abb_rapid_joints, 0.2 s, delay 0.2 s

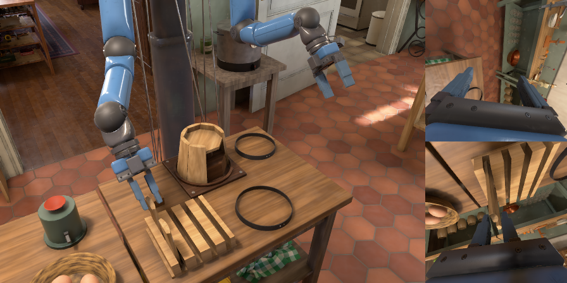R joints 16 16 73 25 -56 -28, 655 -296 146, 63 19 -76, -12 98 15, 26. L joints 10 -2 118 0 -71 -100, 558 302 282, 70 12 -71, 72 -5 70, 94. Torso joints 831. Base. Camera 1266 -387 743, -76 31 -58, 39 92 -1
T_ROB_R: MoveAbsJ [15.7,15.9,73.4,25.1,-55.9,-27.6], vmax, fine, tool0;
T_ROB_R: g_MoveTo 25.6;
T_ROB_L: MoveAbsJ [10.5,-1.6,118.0,0.4,-71.5,-100.3], vmax, fine, tool0;
T_ROB_L: g_MoveTo 94.0;
Set_torso [830.9];
Set_base [0.0,0.0,0.0];

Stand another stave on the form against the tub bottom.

T_ROB_R: MoveAbsJ [15.6,16.0,72.6,25.2,-55.2,-27.8], vmax, fine, tool0;
Set_base [0.0,-0.1,0.0];
